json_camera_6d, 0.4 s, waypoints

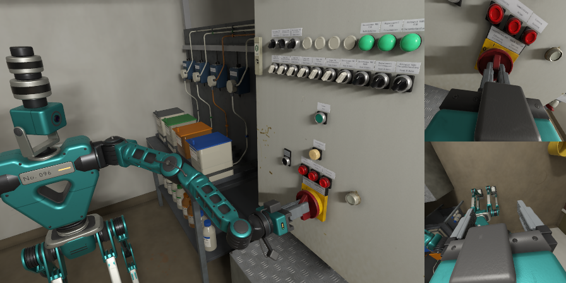R -640 90 489, 9 92 38, -89 24 -38, 94. L 255 186 749, 89 -24 38, 40 5 -91, 13. Camera 1489, -9 -92 -38
{"right": {"position": [-0.640, 0.090, 0.489], "rotation": [0.444, 0.309, -0.841, -0.892, 0.242, -0.382], "gripper": 0.094}, "left": {"position": [0.255, 0.186, 0.749], "rotation": [-0.200, -0.970, -0.140, 0.403, 0.049, -0.914], "gripper": 0.013}}

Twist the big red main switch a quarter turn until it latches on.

{"right": {"position": [-0.640, 0.090, 0.489], "rotation": [0.444, 0.309, -0.841, -0.892, 0.242, -0.382], "gripper": 0.094}, "left": {"position": [0.255, 0.186, 0.751], "rotation": [-0.064, -0.905, -0.420, 0.445, 0.351, -0.824], "gripper": 0.000}}
